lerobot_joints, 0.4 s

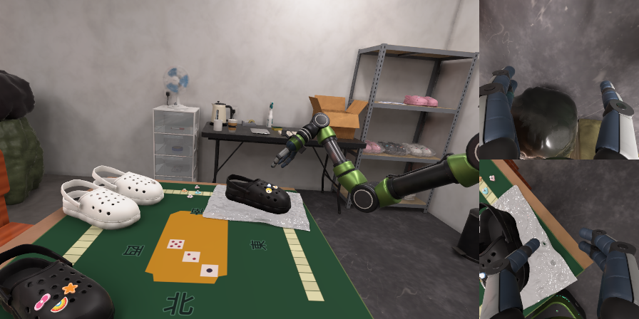R joints 55 43 93 59 -108 96, 548 -660 865, 48 -20 -85, -59 -80 -15, 60, tips 0 -39 145, 12 38 146, -12 38 146. L joints 0 26 45 0 -99 0, 564 221 372, 20 0 -98, -98 0 -20, 126, tips 0 75 145, 12 -74 147, -12 -74 147. Torso joints 336. Camera 777 384 1192, -6 -95 -29, -100 3 8
{"right_j1.pos": 54.9, "right_j2.pos": 42.9, "right_j3.pos": 92.7, "right_j4.pos": 59.2, "right_j5.pos": -107.8, "right_j6.pos": 96.3, "right_grip.pos": 48, "right_thumb_x.pos": 0.0, "right_thumb_y.pos": -39.3, "right_thumb_z.pos": 145.3, "right_index_x.pos": 11.5, "right_index_y.pos": 38.0, "right_index_z.pos": 146.4, "right_middle_x.pos": -11.5, "right_middle_y.pos": 38.0, "right_middle_z.pos": 146.5, "left_j1.pos": 0.0, "left_j2.pos": 25.6, "left_j3.pos": 44.9, "left_j4.pos": 0.0, "left_j5.pos": -98.6, "left_j6.pos": 0.0, "left_grip.pos": 100, "left_thumb_x.pos": 0.0, "left_thumb_y.pos": 75.2, "left_thumb_z.pos": 145.4, "left_index_x.pos": 11.5, "left_index_y.pos": -74.1, "left_index_z.pos": 146.5, "left_middle_x.pos": -11.5, "left_middle_y.pos": -74.1, "left_middle_z.pos": 146.5, "t1.pos": 336.0}

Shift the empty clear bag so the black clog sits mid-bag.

{"right_j1.pos": 56.5, "right_j2.pos": 42.7, "right_j3.pos": 97.4, "right_j4.pos": 59.7, "right_j5.pos": -106.8, "right_j6.pos": 96.9, "right_grip.pos": 48, "right_thumb_x.pos": 0.0, "right_thumb_y.pos": -39.8, "right_thumb_z.pos": 145.0, "right_index_x.pos": 11.5, "right_index_y.pos": 38.1, "right_index_z.pos": 146.3, "right_middle_x.pos": -11.5, "right_middle_y.pos": 38.7, "right_middle_z.pos": 146.5, "left_j1.pos": 0.0, "left_j2.pos": 25.7, "left_j3.pos": 44.7, "left_j4.pos": 0.0, "left_j5.pos": -98.6, "left_j6.pos": 0.0, "left_grip.pos": 100, "left_thumb_x.pos": 0.0, "left_thumb_y.pos": 75.2, "left_thumb_z.pos": 145.4, "left_index_x.pos": 11.5, "left_index_y.pos": -74.1, "left_index_z.pos": 146.5, "left_middle_x.pos": -11.5, "left_middle_y.pos": -74.1, "left_middle_z.pos": 146.5, "t1.pos": 336.0}
